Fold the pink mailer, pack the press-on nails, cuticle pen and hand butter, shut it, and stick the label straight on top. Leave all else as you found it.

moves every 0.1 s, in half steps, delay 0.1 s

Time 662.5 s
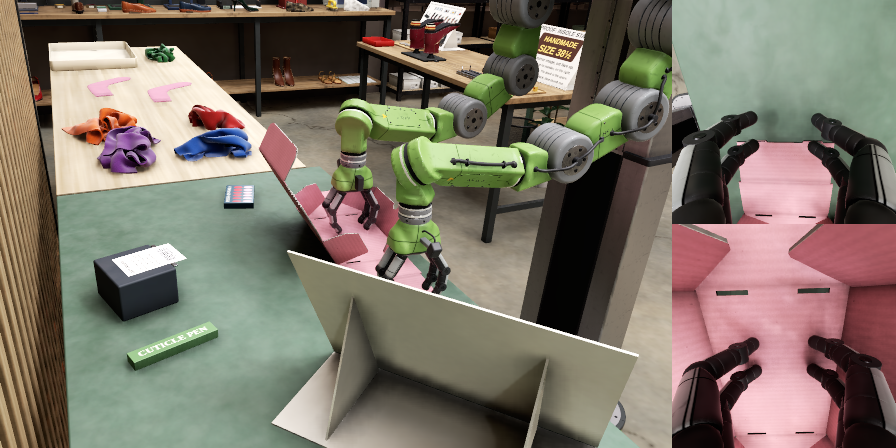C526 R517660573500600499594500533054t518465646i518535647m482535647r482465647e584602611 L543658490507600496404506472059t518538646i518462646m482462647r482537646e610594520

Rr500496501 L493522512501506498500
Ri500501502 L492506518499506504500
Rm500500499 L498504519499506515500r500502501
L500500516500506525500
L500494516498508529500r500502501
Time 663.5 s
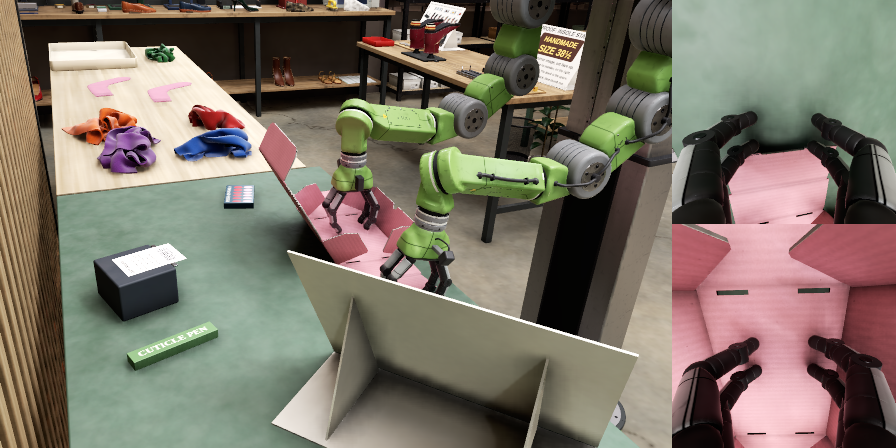C526 R517660573500600499594500533054t518465646i518535647m482535647r482465647e584602611 L543659491485599493407483468059t518538646i518462646m482462646r482538647e623604525

Rr500496501 L497498513513480501500
L497496515518480500500r500499500
L492492518521488493500
L488490521520496489500
L488494521514498491500m500499501
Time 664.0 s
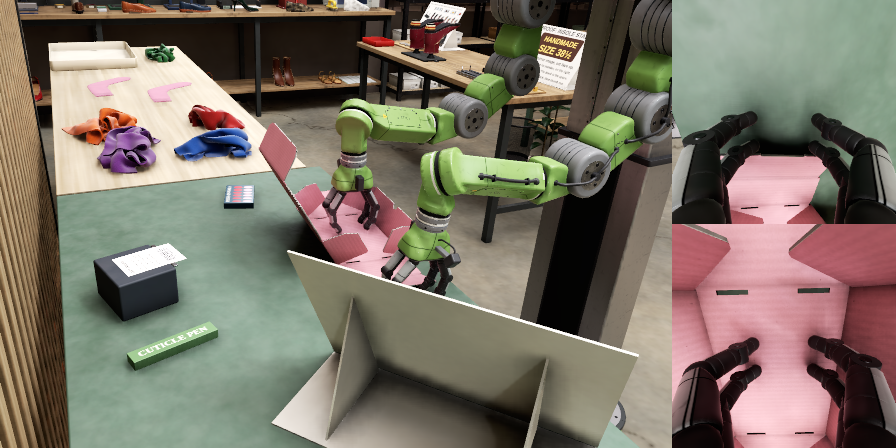C526 R517660573500600499594500533054t518465646i518535647m482535647r482464647e584602611 L543656492489599505410492458059t518538646i518462646m482463646r482538647e619600521

L492500518
Ri500502502
hold
L497504513500496500500
L490492519500506498500
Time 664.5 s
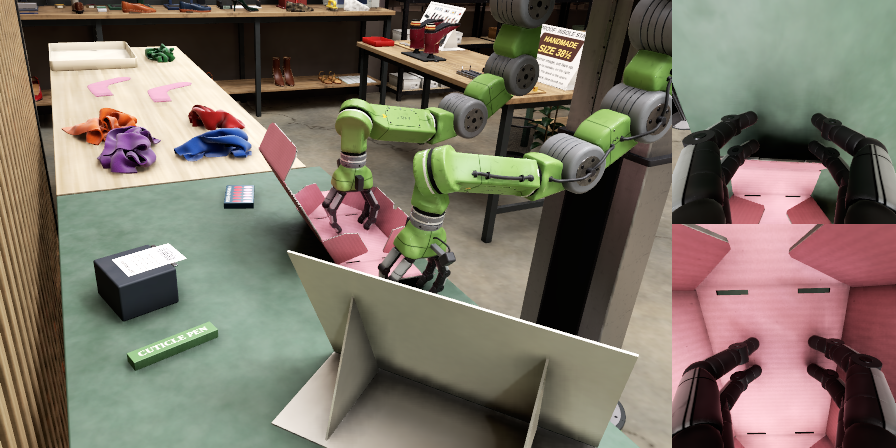C526 R517660573500600499594500533054t518465646i518535646m482535647r482464647e584602611 L543656493491599508409495458059t518538646i518462646m482463646r482538647e618599520

L485480524499516496500
L482466531498514499500m500499501
Rm500499500r500497501 L485458534496508501500
Rm500499500 L486450536497502505500
L485446540497500505500m500501500
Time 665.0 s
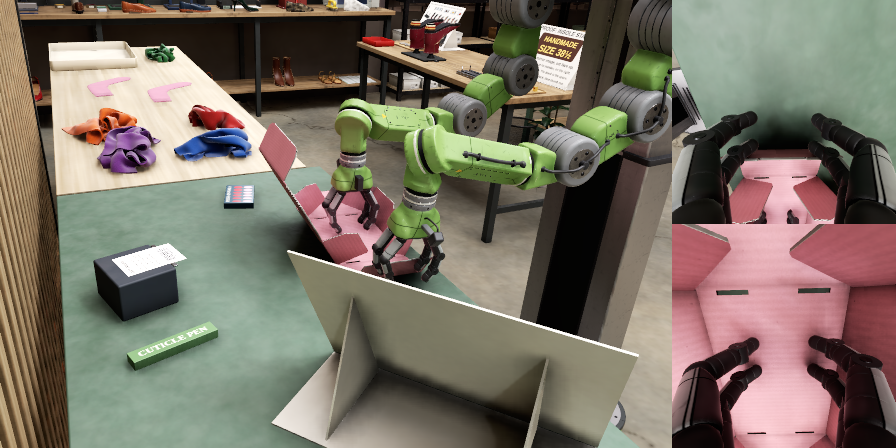C526 R517660573501600499594500533054t518465646i518535646m482536647r482465647e584602611 L540646500491599507406494468059t518538646i518462646m482461647r482538647e615596523

L483446549497498505500
L481448558497500507500
L478456565497500507500r500500499
L475464569497500505500
L474472574497500505500m500501499
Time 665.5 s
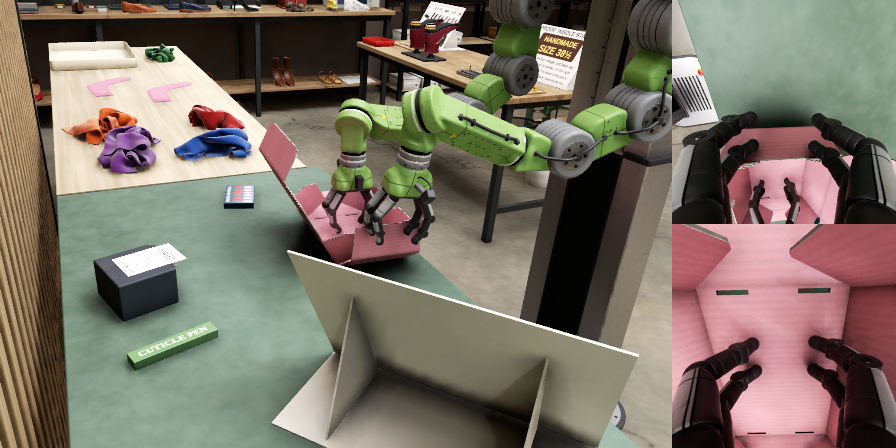C526 R517660573500600499594500533054t518465646i518535646m482536647r482465647e584602611 L534633515486599504406488467059t518538646i518462646m482462647r482538646e615594529

L474478574
L472488576
Rm500498500 L472500576r500500501
L472516574
L475528567m500499500
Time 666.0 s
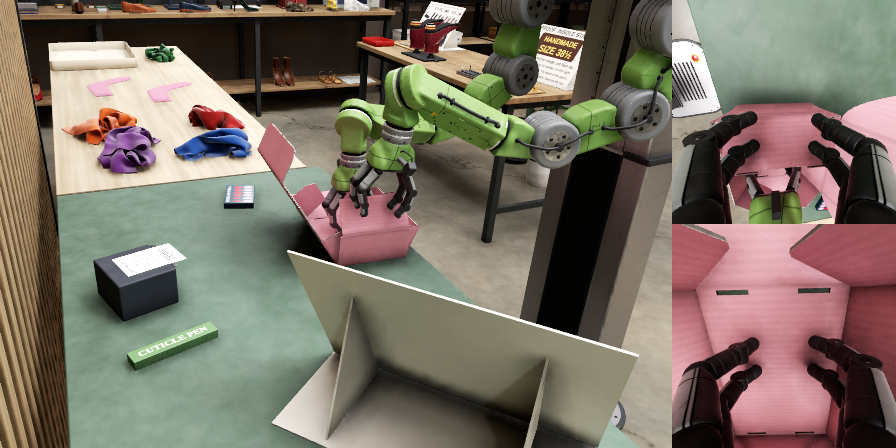C526 R517660573500600499594500533054t518465646i518535646m482536647r482465647e584602611 L528631535485599503406487468059t518538646i518462646m482463646r482538647e610592537

L481538550
L488538529m500499501
L500508498
L509478467m500498501
L516470447
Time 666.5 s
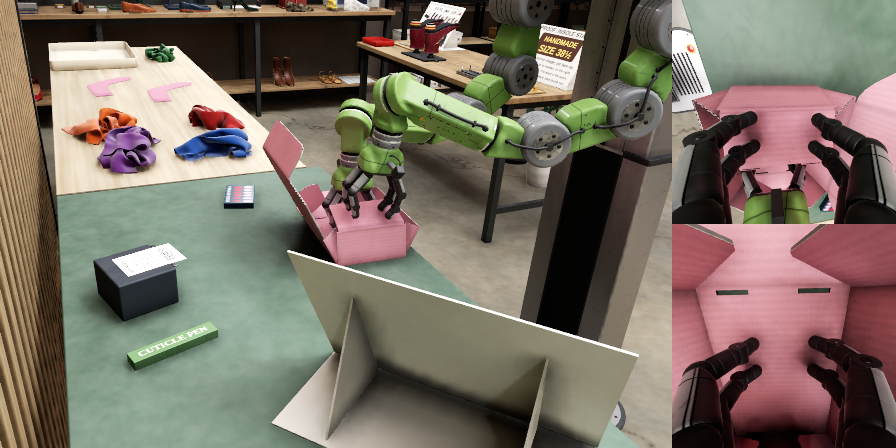C526 R517660573500600499594500533054t518465646i518535646m482535647r482465646e584602611 L526635541485599504406487468059t518538646i518462646m482464646r482538647e609594539

L519480438
L520486434m500498501
L519490438
L512494462
hold
